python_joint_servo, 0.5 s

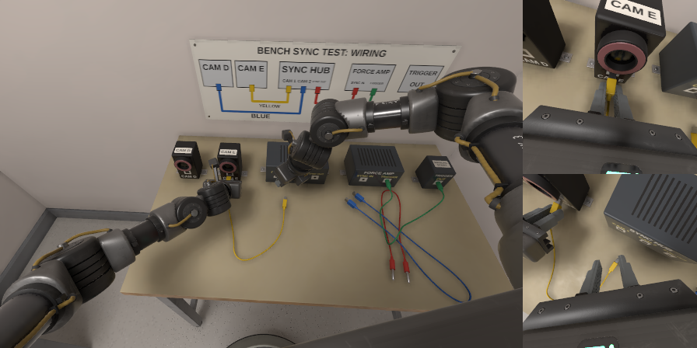R joints 83 31 -108 99 -52 -24 -53, 574 -178 117, 34 16 -93, 42 -91 0, 31. L joints 45 8 -77 70 -2 -50 -111, 657 -10 40, 73 -19 -66, -26 -97 0, 15. Torso joints 817. Base. Camera 125 -16 727, 62 -13 -78, -20 -98 0
right.servo_j([1.443, 0.543, -1.887, 1.730, -0.900, -0.416, -0.924])
right.gripper.move(0.031)
left.servo_j([0.781, 0.139, -1.349, 1.219, -0.026, -0.881, -1.941])
left.gripper.move(0.015)
torso.move(0.817)
base.move(0.000, 0.000, 0.000)

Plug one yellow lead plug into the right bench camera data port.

right.servo_j([1.442, 0.543, -1.887, 1.725, -0.899, -0.413, -0.928])
left.servo_j([0.798, 0.107, -1.335, 1.143, -0.047, -0.840, -1.939])
left.gripper.move(0.000)
